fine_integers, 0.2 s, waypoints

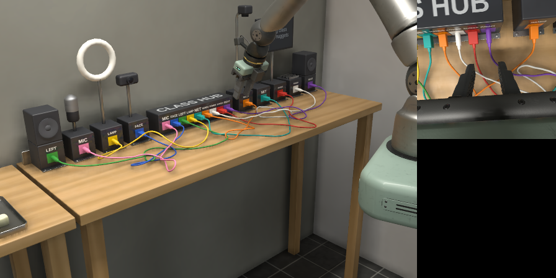R 626 -223 98, 40 -13 -91, -30 -95 0, 35. Camera -73 1084 497, 50 -79 -35, -85 -53 -3
62604,-22254,9839,29700,-4589,6454,3512

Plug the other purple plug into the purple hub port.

59056,-20067,12562,29949,-4642,5790,4612
